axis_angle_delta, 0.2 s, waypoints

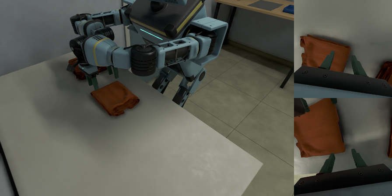R 388 -64 871, -1 14 -99, 1 -99 -14, 53. L 521 -43 875, 0 13 -99, 1 -99 -13, 52. Base. Camera 786 674 1443, -48 -56 -67, -76 65 0

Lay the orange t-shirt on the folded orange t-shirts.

right position: 0.0 0.0 0.0
left position: 0.1 -0.9 -0.5; rotation: 0.78 -0.62 0.05 0.3
base: 0.0 0.0 0.0
